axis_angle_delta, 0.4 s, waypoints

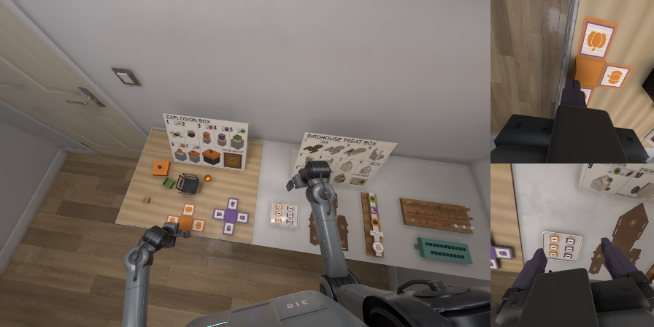R 358 -293 202, 0 0 -100, 0 -100 0, 94. L 281 302 83, 10 -3 -99, 94 -34 10, 0. Base. Camera 215 -11 988, 35 -7 -93, -20 -98 0

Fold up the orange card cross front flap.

right position: 0.0 0.0 0.1
left position: 3.1 -1.1 -0.4; rotation: 0.33 0.94 -0.01 24.8
base: 0.0 0.0 0.0
